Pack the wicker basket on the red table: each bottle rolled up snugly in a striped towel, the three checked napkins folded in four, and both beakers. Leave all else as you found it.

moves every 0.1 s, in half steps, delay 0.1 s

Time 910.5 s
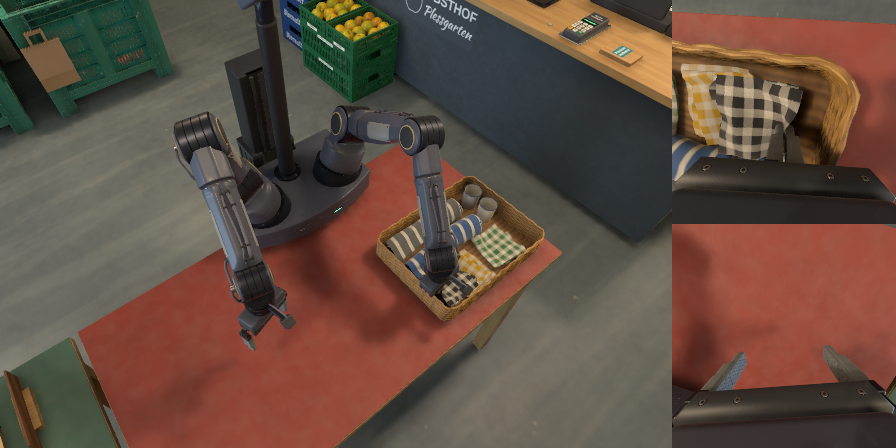C554 R456759361500600500444499417110e428658422 L573799408516598514425521437002e551691459

hold
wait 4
L502498502
hold
hold
hold
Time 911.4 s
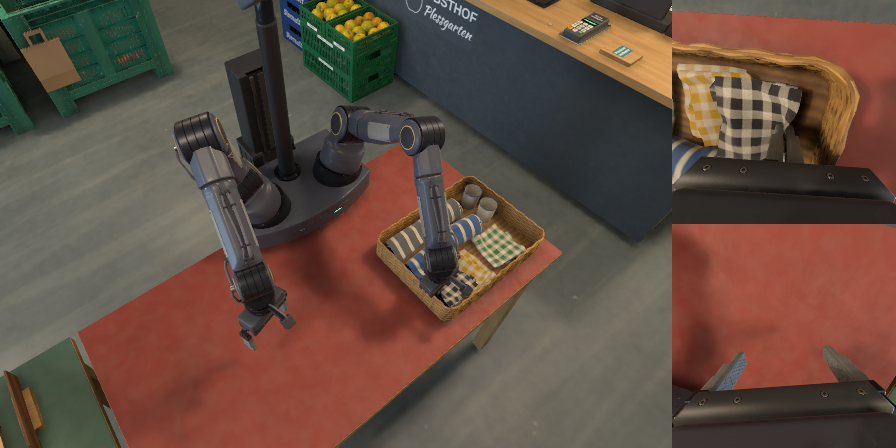C554 R456759361500600500444499417110e428658422 L573799408516598513425520437002e551691459

L500498502500500500511
hold
hold
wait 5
L496500500498500502500
L492500497495502506500
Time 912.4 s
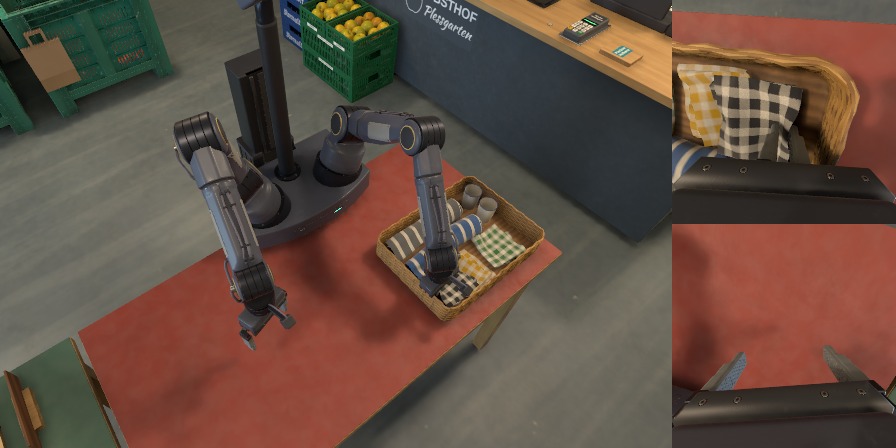C554 R456759361500600500444499417110e428658422 L573799408516598513425520437013e551691459

L487498494491502509500
L483494492488500513500
L487488494488500513500
L490482497490500513500
L494472497493502509500
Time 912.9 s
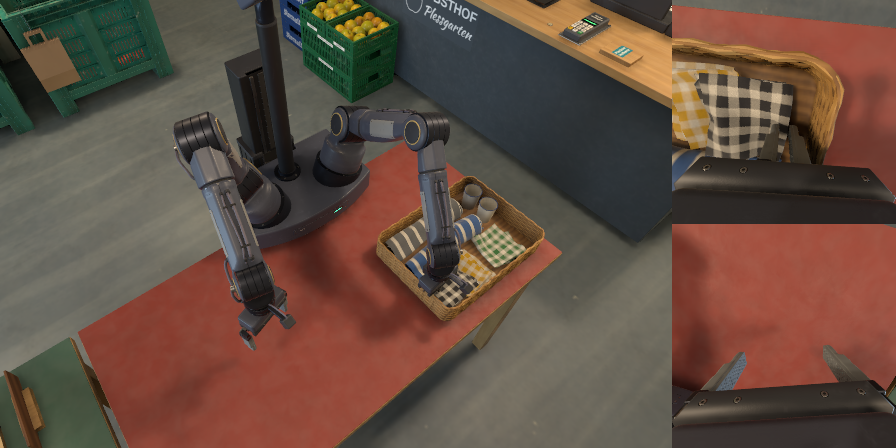C554 R456759361500600500444499417110e428658422 L570798406506600504423507436013e555689464

L500466500495502506500
L500464504498502504500
L502464504498500504500
L509468511498502504500
L518470518498504502500
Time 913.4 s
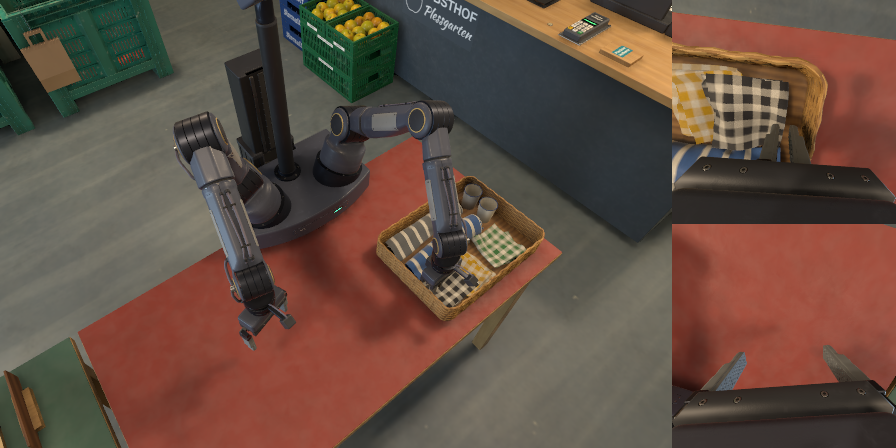C554 R456759361500600500444499417110e428658422 L570789406501600500422501437013e557684469

L531476530500506502500
L540480537500506500500e524492535
L544484539500504500500
L544488539500504500500
L546494541
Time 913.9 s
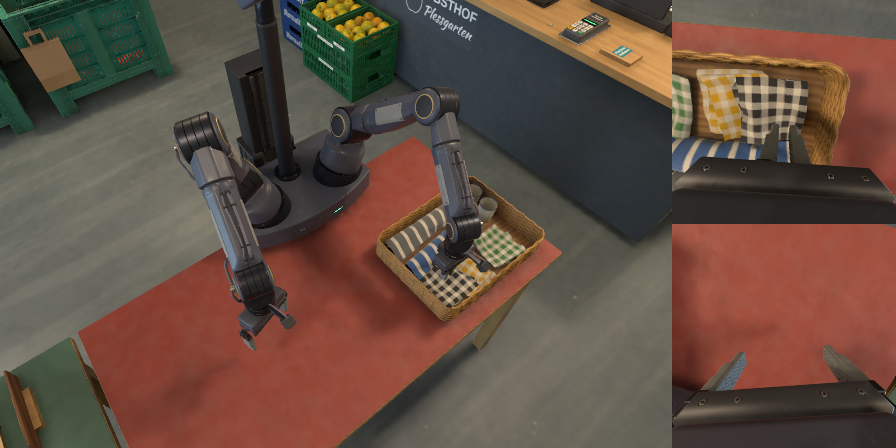C554 R456759361500600500444499417110e428658422 L578784413500600500419500441013e561682477

L546498541
L548500542
L548502542
L546502541
L544500539
